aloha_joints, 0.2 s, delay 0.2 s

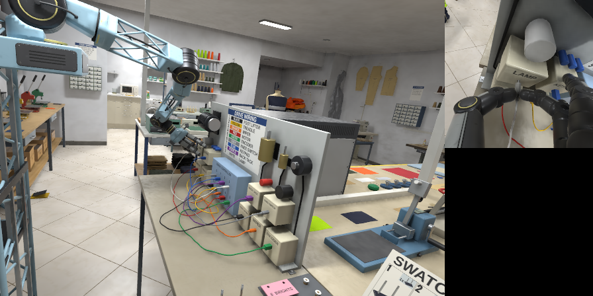R joints -7 99 53 87 38 -86 14, 725 387 172, 74 -26 -63, 2 -91 41, 4, tips 0 -16 160, 30 94 177, 0 11 162, -30 95 177. Torso joints 951. Base. Camera 230 -982 565, 43 87 -24, 90 -41 11
[-0.119, 1.728, 0.927, 1.518, 0.664, -1.501, 0.251, 0.02, 0.000, -0.016, 0.160, 0.030, 0.094, 0.177, 0.000, 0.011, 0.162, -0.030, 0.095, 0.177, 0.951, 0.000, 0.000, 0.000]

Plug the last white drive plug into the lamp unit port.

[-0.118, 1.725, 0.926, 1.508, 0.664, -1.493, 0.244, 0.00, 0.000, 0.005, 0.146, 0.030, 0.093, 0.177, 0.000, -0.020, 0.139, -0.030, 0.095, 0.177, 0.951, 0.000, 0.000, -0.001]
